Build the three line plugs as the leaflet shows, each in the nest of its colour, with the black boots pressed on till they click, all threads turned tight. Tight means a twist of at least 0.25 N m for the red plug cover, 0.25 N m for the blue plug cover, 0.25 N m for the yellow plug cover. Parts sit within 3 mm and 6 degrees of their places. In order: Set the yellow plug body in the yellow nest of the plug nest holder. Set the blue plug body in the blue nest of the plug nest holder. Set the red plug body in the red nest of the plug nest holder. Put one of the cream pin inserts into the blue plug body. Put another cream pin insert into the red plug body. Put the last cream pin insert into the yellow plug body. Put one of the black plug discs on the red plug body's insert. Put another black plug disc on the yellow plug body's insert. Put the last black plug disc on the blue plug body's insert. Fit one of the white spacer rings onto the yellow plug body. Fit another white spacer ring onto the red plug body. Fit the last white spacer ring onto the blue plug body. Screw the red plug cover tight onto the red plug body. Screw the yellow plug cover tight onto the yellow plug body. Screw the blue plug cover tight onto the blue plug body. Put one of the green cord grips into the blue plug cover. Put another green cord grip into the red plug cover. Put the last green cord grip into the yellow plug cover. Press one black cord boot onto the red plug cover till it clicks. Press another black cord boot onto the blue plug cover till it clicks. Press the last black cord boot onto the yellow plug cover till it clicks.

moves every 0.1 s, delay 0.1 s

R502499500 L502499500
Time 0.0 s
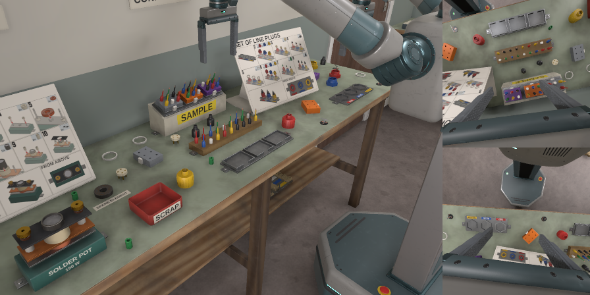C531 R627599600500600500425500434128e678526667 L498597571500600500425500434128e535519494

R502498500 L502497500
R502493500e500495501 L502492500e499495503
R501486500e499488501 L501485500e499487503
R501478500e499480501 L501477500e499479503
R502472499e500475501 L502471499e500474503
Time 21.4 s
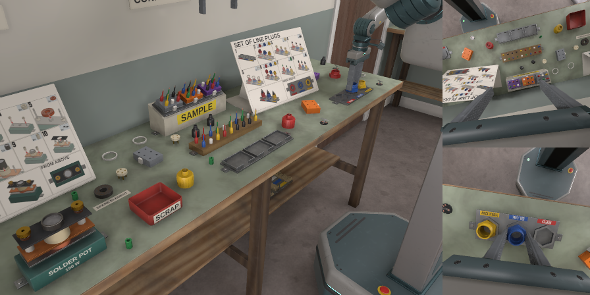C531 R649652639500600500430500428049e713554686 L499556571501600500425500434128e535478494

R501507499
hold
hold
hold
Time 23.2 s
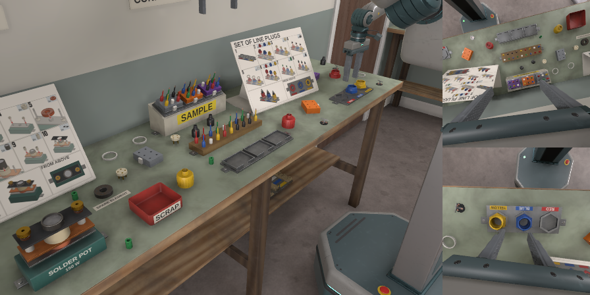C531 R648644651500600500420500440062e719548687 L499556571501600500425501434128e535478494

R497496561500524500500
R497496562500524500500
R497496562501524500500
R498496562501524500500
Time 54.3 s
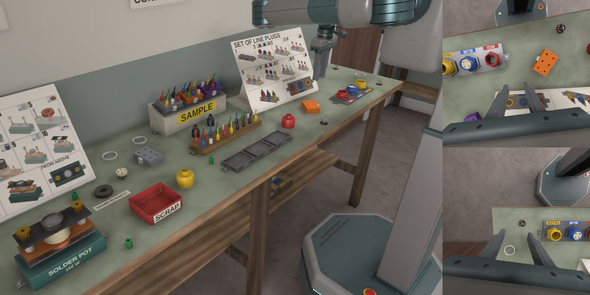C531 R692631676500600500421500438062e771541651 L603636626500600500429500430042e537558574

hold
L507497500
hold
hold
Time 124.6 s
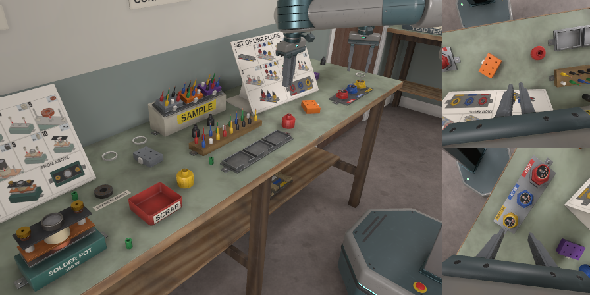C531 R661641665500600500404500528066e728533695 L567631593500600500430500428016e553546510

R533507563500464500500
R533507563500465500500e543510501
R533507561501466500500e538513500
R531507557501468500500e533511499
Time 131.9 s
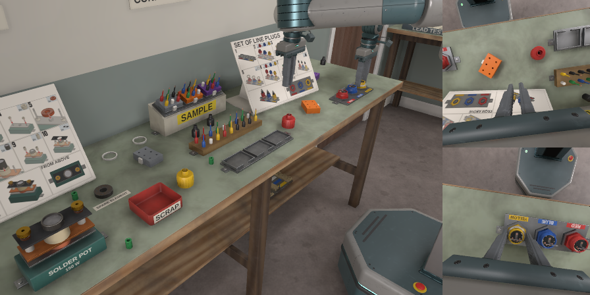C531 R664653655500600500430500429049e725543694 L567631593500600500430500428016e553545511

R501500500500500500511 L498498494
R501499500 L495496486
R501494499 L489493472
R500487499 L483490458
R500476499 L478487446
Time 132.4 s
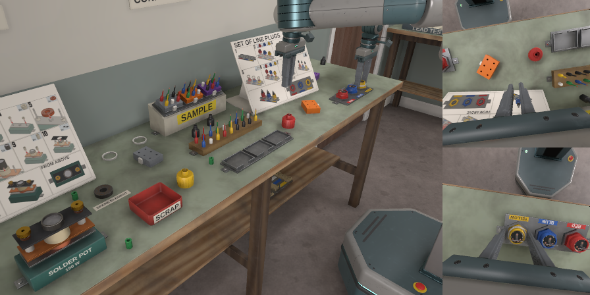C531 R664653655500600500430500429060e725542694 L566630591500600500430500428016e552545507

R502468500 L475486439e504491441
R511464506 L474485435e507490437
R522465513 L474485435e510490437
R535470522 L475486437e512490442
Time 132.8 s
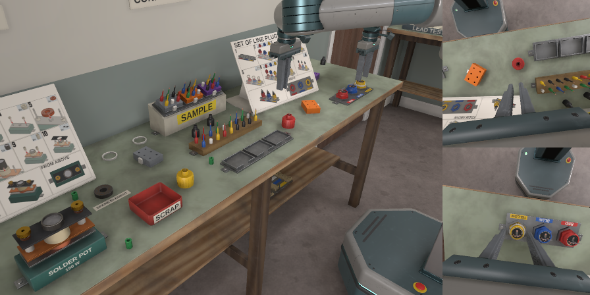C531 R664644656500600500430500429060e728537695 L557626572500600501430500428016e553542487

R545473530 L477486444
R551476535e567485498 L483489455499500500500
R554478535 L488492468
R551479533e570499491 L494495482
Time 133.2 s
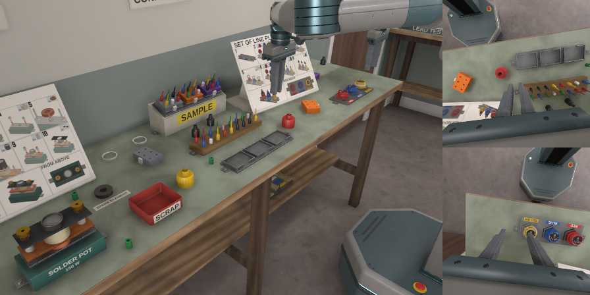C531 R677635664500600500430500429060e747531696 L549622553500600501430501428016e557539469

R546481529e565504489 L497497491
R536485523
R526490516
R514494509
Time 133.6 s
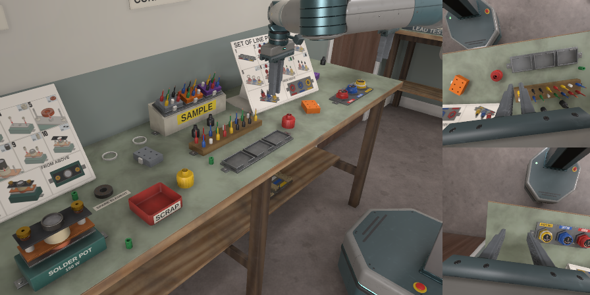C531 R692629674500600499430499429060e769531692 L547621549500600500430500428016e559539465

hold
hold
hold
hold
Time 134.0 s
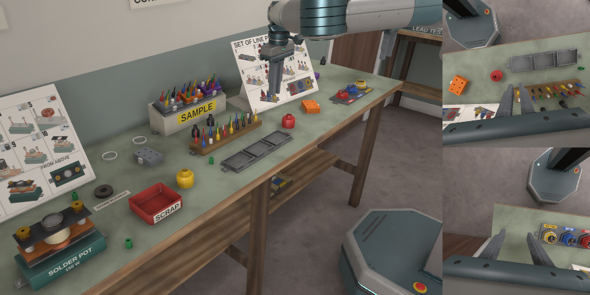C531 R695628676500600500430500429060e774531691 L547621548500600500430500428016e559539465

L501499500
hold
L501499500
L501499500
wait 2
B501503497
B503511490
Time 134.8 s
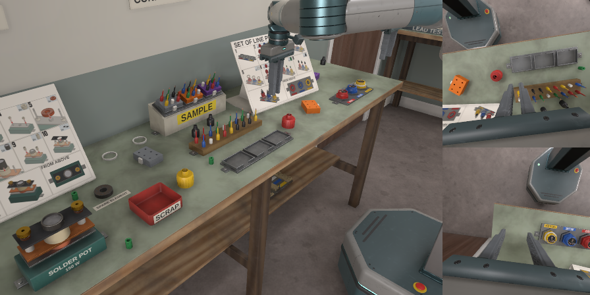C531 R695628676500600500430500429060e774531691 L547621549500600500430500428016e559539465

B507522479
B511533469
R497498498501499500500 B515543460
B517551452
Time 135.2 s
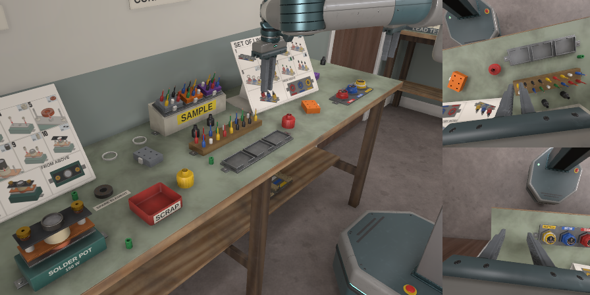C531 R696628672500600500425500434060e775531683 L539620556500600500425500434016e547539470

B519556446
R501499499500500500500 B521559443
B522560442
B521558443
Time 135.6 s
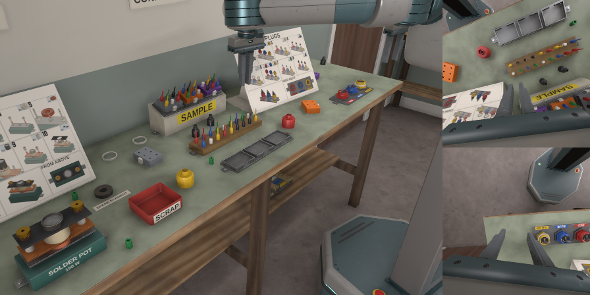C531 R695628662500600500415500447060e775531660 L521621573500600500415500447016e516539487

B519555447
B517549452
B515542459
B511532469
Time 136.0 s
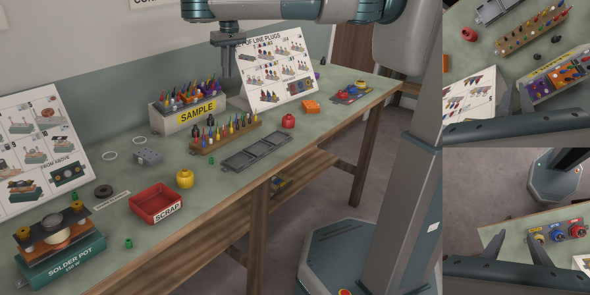C531 R692628653500600500408500461060e771531638 L506621593500600500408500461016e487539509

B507522479
B503510489
hold
hold
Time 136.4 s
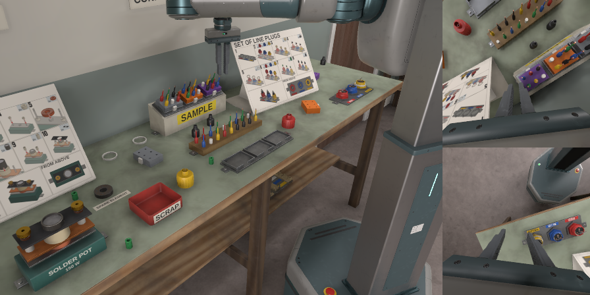C531 R691628650500600500406500466060e769531628 L502621600500600500406500466016e476539520

hold
hold
hold
hold
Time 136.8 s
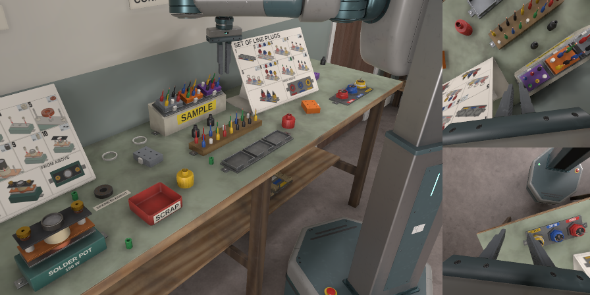C531 R693628650500600500406500466060e769531628 L504621600500600500406500466016e477539520

hold
hold
hold
hold
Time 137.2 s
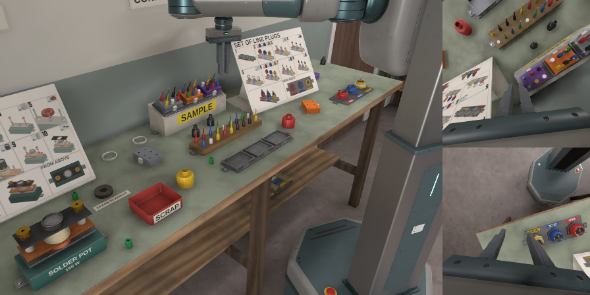C531 R692628650500600500406500466060e769531629 L503621600500600500406500466016e476539520

hold
L495499495500501500540
L489498489500502500540
L477497477500503500540
L461497464499504501522
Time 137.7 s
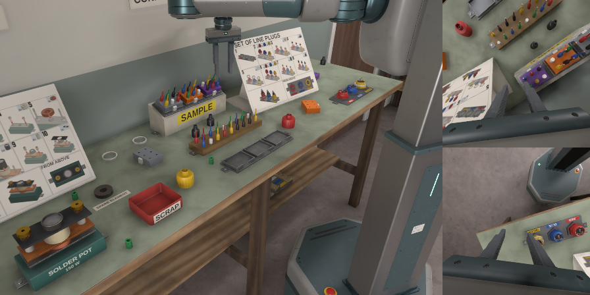C531 R693628650500600500406500466060e769531628 L504621600502600501405502469053e476539519

L440496450499504503500
L494501495501500499500 B500500500
B500501501
L495503497498496504500
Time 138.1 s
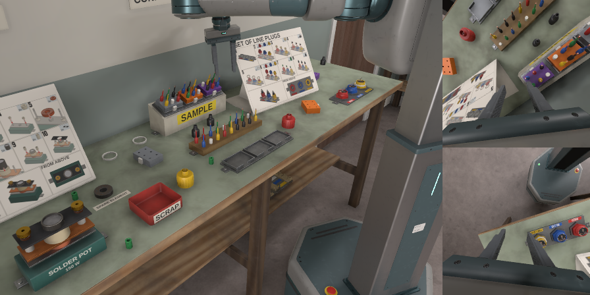C531 R694628651499600500406499467060e770531628 L505620600509599505403510477057e476539513

L495504498497495505500
L494504499
L492504496497497505496
hold
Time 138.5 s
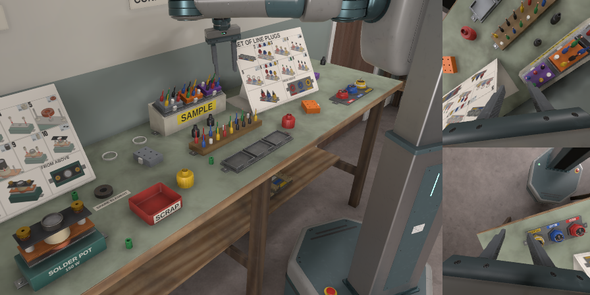C531 R693628650500600500406500466060e769531628 L506620600509599505404510475062e476539515

L493503495
L496502496
L497501496
L497501497
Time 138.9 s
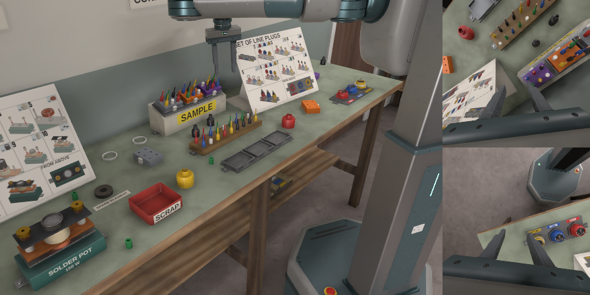C531 R693628650500600500406500466060e770531628 L505620600506600504404507474057e476539516

L499500498
hold
L500499499499499500486
L501498499
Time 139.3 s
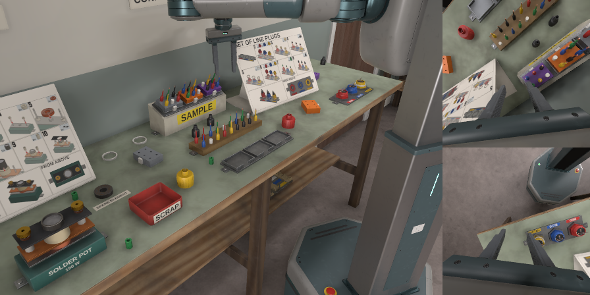C531 R693628650500600500406500466060e770531628 L505620600505600503404506473058e476539517

L502495499
L503489500
L503481500
L502472499499500502500
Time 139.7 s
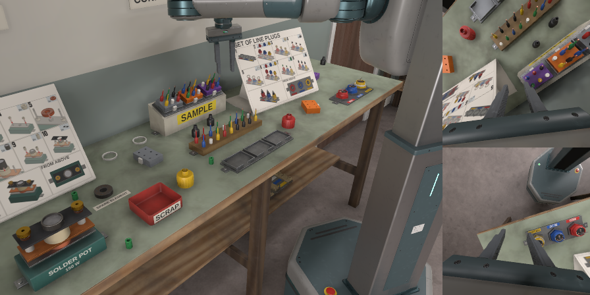C531 R693628650500600500406500467060e770531628 L506618600506600502404506473044e476539517

L500466498497500505522
L496469495497500506500
L492480492
L482490483498501502500
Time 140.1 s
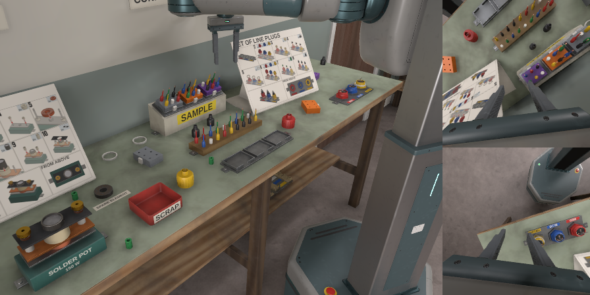C531 R693628650500600500406500467060e770531628 L505609599501600500404501473066e476536519

L470495472499502501500e499497469
L459497462500503500500
L451497455500503500500
L448498451500503500500
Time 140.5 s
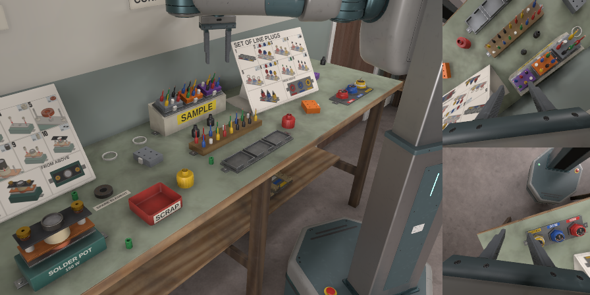C531 R693628650500600500406500467060e770531628 L497607593500600499403500474066e476535510

L446497450500504500500
L446497449500504501500
L446497449500504501500
L445497449499503501500
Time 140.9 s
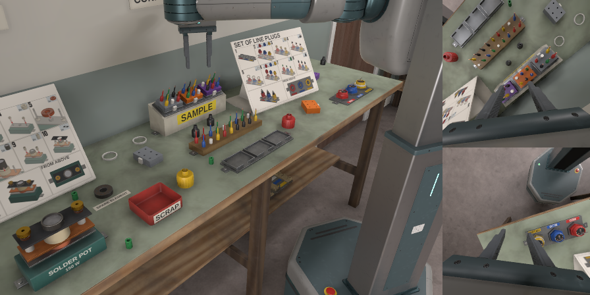C531 R693628650500600500406500467060e770531628 L478607575500600500402500479066e478536492

L445497449499503501500
L445497449500503500500e510503466
L446497449500504500500e510504469
L446497449500504501500e509504474
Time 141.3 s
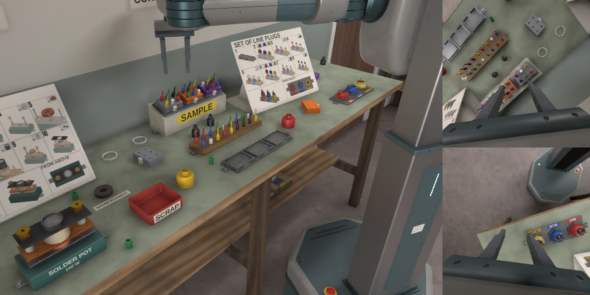C531 R693628650500600500406500467060e770531628 L462606561500600499402500482066e481536478

L446497449500504501500e508503479
Re499501502 L447501450500504501500e506503483
L448508451500504501500
L455524457
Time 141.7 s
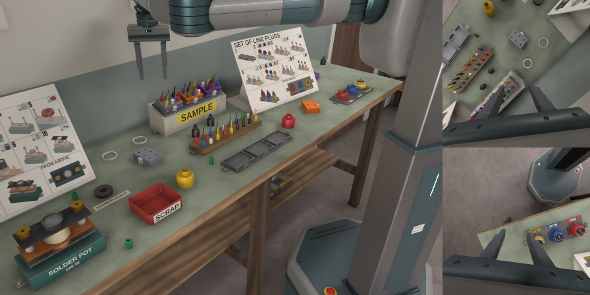C531 R693628650500600500406500467060e770531628 L441606543501600500401501487066e484538470

L464541465499502501500
L476556476
L487565487
L495568494
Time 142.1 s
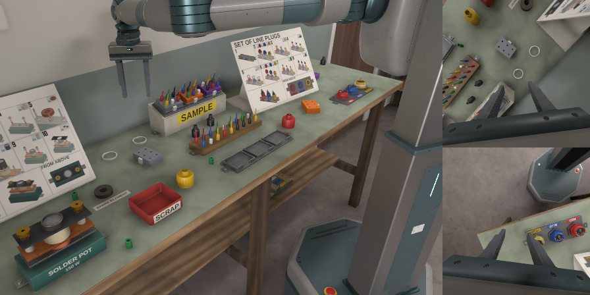C531 R693628650500600500406500467060e770531628 L430620533501600499401501490066e484538469

L499565497
L500554498
L501540498
L501524498
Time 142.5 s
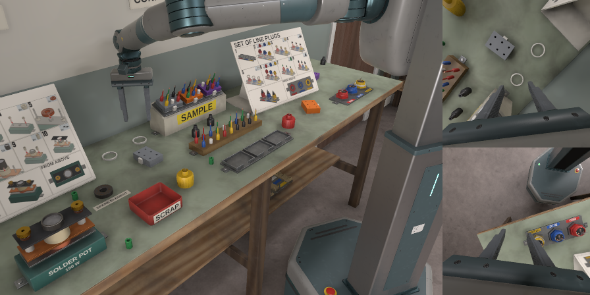C531 R693628650500600500406500467060e770531628 L429640532500600499401500490066e482539474

L501512499
hold
hold
hold
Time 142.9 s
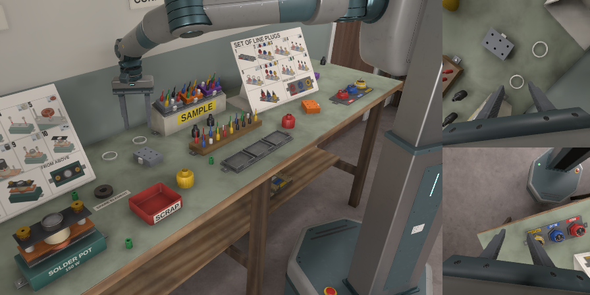C531 R693628650500600500406500467060e770531628 L429645532500600499401500490066e481540476

hold
hold
L502498499
hold
L502498499
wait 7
L501502499
L501508499
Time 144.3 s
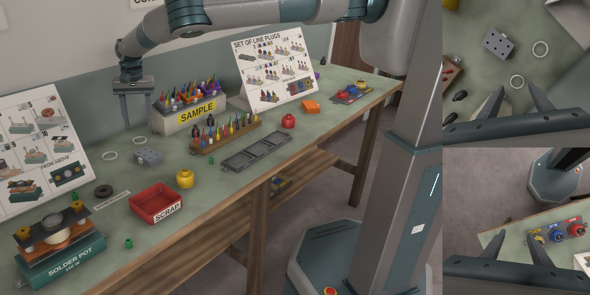C531 R693628650500600500406500467060e770531628 L429645532500600499401500490066e482540476

L500518500
L499527500501500500500
L499530501
L498528500
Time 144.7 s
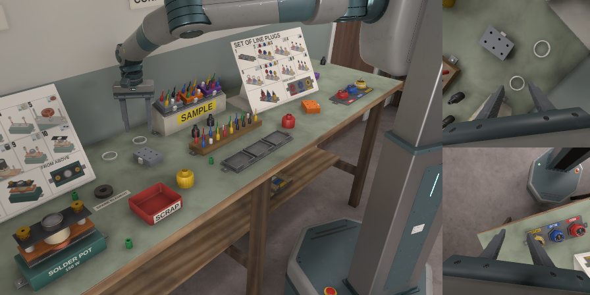C531 R693628650500600500406500467060e770531628 L429650532500600499401500490066e481541479

L500521500
L500514499
L501507499
hold
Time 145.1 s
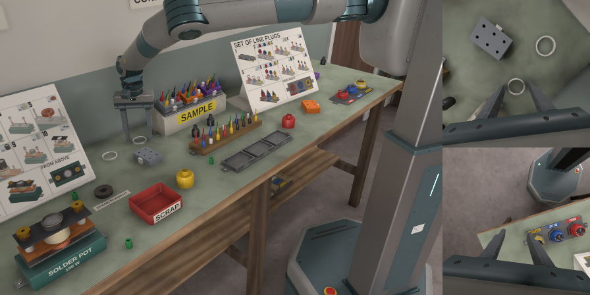C531 R693628650500600500406500467060e770531628 L428658532500600500401500490066e480542483

hold
hold
L501498500500500500481
hold
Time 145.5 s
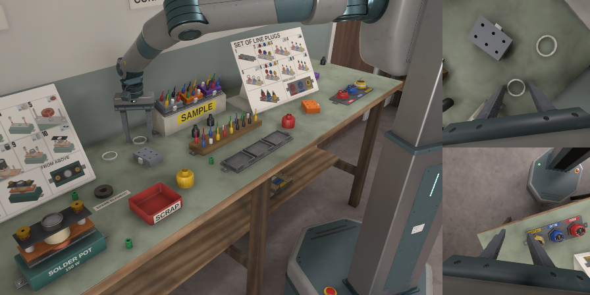C531 R693628650500600500406500467060e770531628 L428659532500600500401500489066e479543484

hold
hold
L501499499
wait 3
L501492500
L501483500
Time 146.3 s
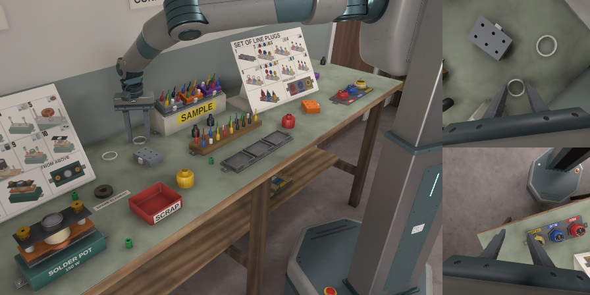C531 R693628650500600500406500467060e770531628 L428659532500600500401500489049e479543484

L501468500
L502453499
L502440499
L502431499e509493473
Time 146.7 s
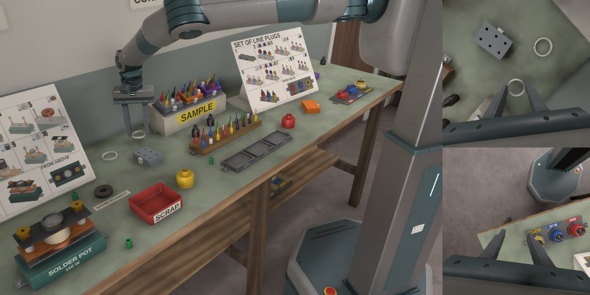C531 R693628650500600500406500467060e770531628 L428651532500600500401500490049e481541480

L502427500e509495476
L504427501e509498479
Re498497502 L513430505e507499482
L525437510
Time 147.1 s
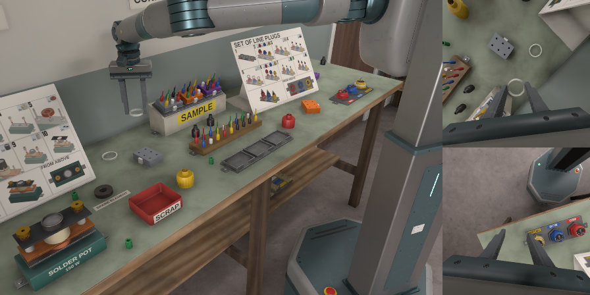C531 R693628650500600500406500467060e770532628 L429629532500600500401500490049e484539471

L541454517500499500500
L554472523500498500500
L563488526500497500500
L567499529
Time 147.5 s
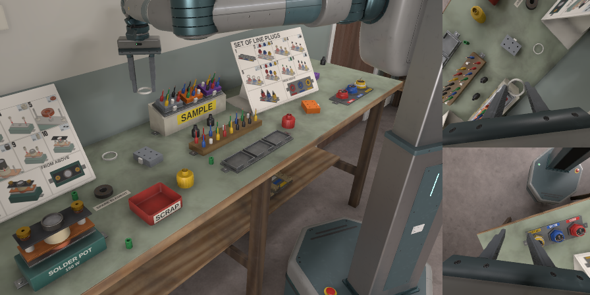C531 R693628650500600500406500467060e770531628 L439612537499600500401499489049e486538465

L569505529500497499500
Re500500501 L569508530e496502509
L570508530500498498500e494503513
L570508530500498499500
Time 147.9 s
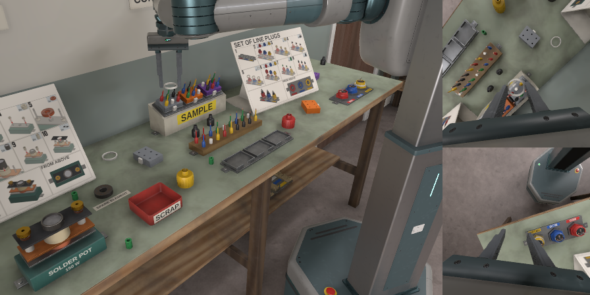C531 R693628650500600500406500467060e770531628 L460613546498600500401498485049e486538465

L570508530500498499500
L569508530500497499500
L569508530
L569508529501498499500
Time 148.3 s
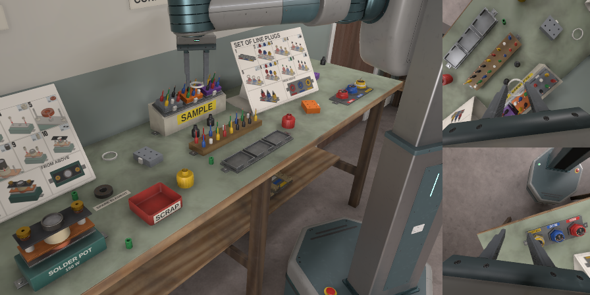C531 R693628650500600500406500467060e770531628 L482616556498600499401498483049e483538472

L569508529501498499500
L568508529501497499500
L569508529
L568508529500498499500e489501568
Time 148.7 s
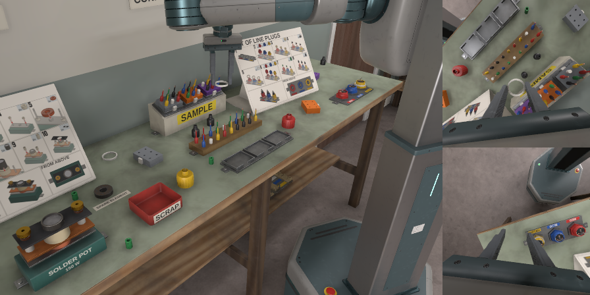C531 R693628650500600500406500467060e770531628 L504619566499600500402499480049e479538486

L568508529500498499500e493501575
L568507529500497499500
L568507529
L568507528500497499500
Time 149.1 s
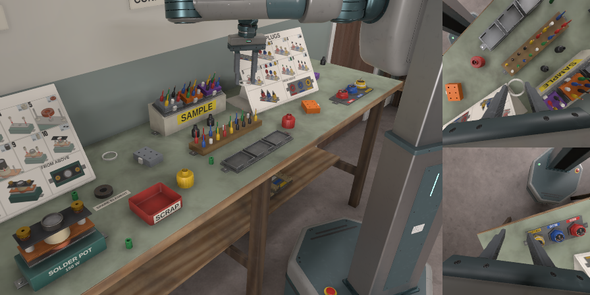C531 R693628650500600500406500467060e770531628 L523621574499600500402499478049e476539509

L568507529
L568508529501498499500e520509588
L568508529501498499500
L568508528500497499500
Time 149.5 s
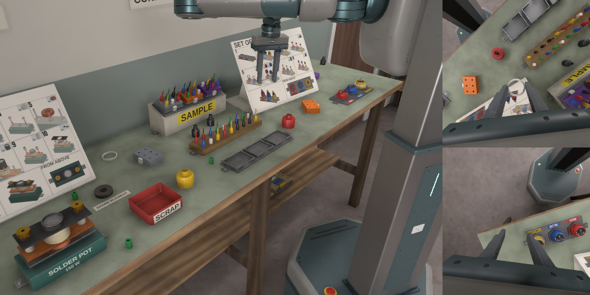C531 R693628650500600500406500467060e770531628 L547624585499600500403499475049e480542537

L568508528
L567507529500497500500
L567507529
L567508529501498499500e553514568
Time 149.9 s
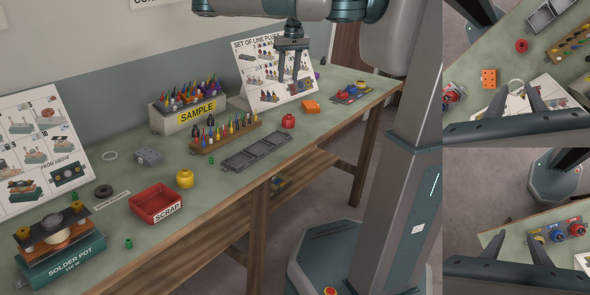C531 R693628650500600500406500467060e770531628 L569627595499600499404499472049e492546565

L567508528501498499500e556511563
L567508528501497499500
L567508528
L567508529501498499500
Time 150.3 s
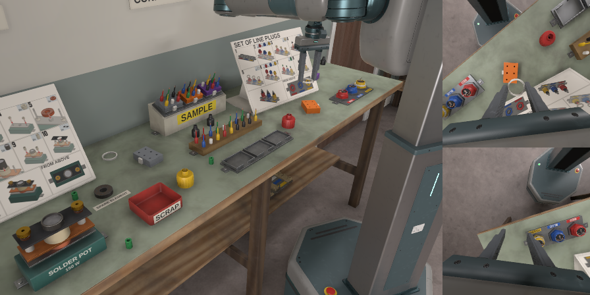C531 R693628650500600500406500467060e770531628 L591630604499600499405499470049e510550586

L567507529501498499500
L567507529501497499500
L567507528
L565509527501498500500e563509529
